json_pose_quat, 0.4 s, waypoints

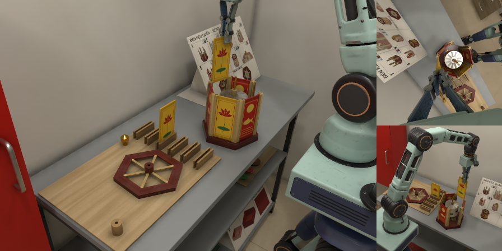R 500 -179 1150, -1 -1 -100, -96 28 1, 4. Base. Camera -48 745 1501, 50 -67 -55, -79 -61 4
{"arm": {"position": [0.500, -0.179, 1.150], "rotation": [0.007, 0.601, -0.799, -0.001], "gripper": 0.004}, "base": [0.000, 0.000, 0.000]}

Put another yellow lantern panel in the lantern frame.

{"arm": {"position": [0.499, -0.180, 1.059], "gripper": 0.000}}
